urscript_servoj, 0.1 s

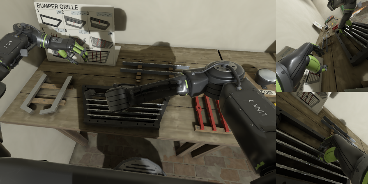R joints 77 0 -101 104 38 -94 111, 392 104 32, 1 3 -100, 100 -4 1, 10, tips 14 34 124, 24 58 124, 7 59 124, -10 42 57, -22 41 52. L joints 68 50 -63 45 -45 88 88, 547 340 118, 6 -42 -91, -15 89 -42, 39, tips 15 -20 124, 24 -74 125, 7 -74 125, -10 -40 66, -22 -39 59. Torso joints 447. Base. Head 6 55. Camera 96 11 545, 57 6 -82, 11 -99 0
servoj([1.3426, -0.0066, -1.7706, 1.8197, 0.6705, -1.6443, 1.9378]) # right
rq_move(229) # right
set_thumb([0.014, 0.034, 0.124]) # right
set_index([0.024, 0.058, 0.124]) # right
set_middle([0.007, 0.059, 0.124]) # right
set_ring([-0.010, 0.042, 0.057]) # right
set_little([-0.022, 0.041, 0.052]) # right
servoj([1.1904, 0.8766, -1.0953, 0.7776, -0.7841, 1.5354, 1.5369]) # left
rq_move(152) # left
set_thumb([0.015, -0.020, 0.124]) # left
set_index([0.024, -0.074, 0.125]) # left
set_middle([0.007, -0.074, 0.125]) # left
set_ring([-0.010, -0.040, 0.066]) # left
set_little([-0.022, -0.039, 0.059]) # left
set_torso([0.447])
set_base([0.000, 0.000, 0.0000])
set_head([0.1057, 0.9612])

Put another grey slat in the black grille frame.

servoj([1.3475, -0.0055, -1.7641, 1.8242, 0.6762, -1.6495, 1.9352]) # right
rq_move(224) # right
set_thumb([0.013, 0.034, 0.124]) # right
set_index([0.024, 0.060, 0.125]) # right
set_middle([0.007, 0.060, 0.125]) # right
set_ring([-0.010, 0.041, 0.061]) # right
set_little([-0.021, 0.040, 0.057]) # right
set_middle([0.007, -0.073, 0.125]) # left
set_little([-0.021, -0.039, 0.059]) # left
set_base([0.000, 0.000, 0.0002])
